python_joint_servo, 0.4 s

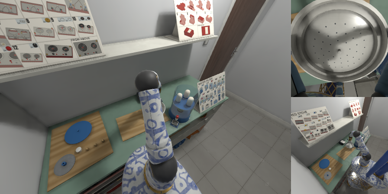R joints 10 38 -29 102 24 46 85, 465 -247 945, 1 -1 -100, -71 -71 0, 142, tips 0 -101 133, 88 51 134, -88 51 134. Torso joints 593. Base. Camera 12 110 1622, 63 -36 -69, -50 -87 0
arm.servo_j([0.172, 0.672, -0.501, 1.774, 0.427, 0.795, 1.475])
arm.gripper.move(0.142)
arm.move_thumb(0.000, -0.101, 0.133)
arm.move_index(0.088, 0.051, 0.134)
arm.move_middle(-0.088, 0.051, 0.134)
torso.move(0.593)
base.move(0.000, 0.000, 0.000)

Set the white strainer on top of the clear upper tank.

arm.servo_j([0.141, 0.520, -0.596, 1.679, 0.327, 1.041, 1.548])
arm.move_thumb(0.000, -0.083, 0.142)
arm.move_index(0.061, 0.035, 0.147)
arm.move_middle(-0.061, 0.035, 0.147)
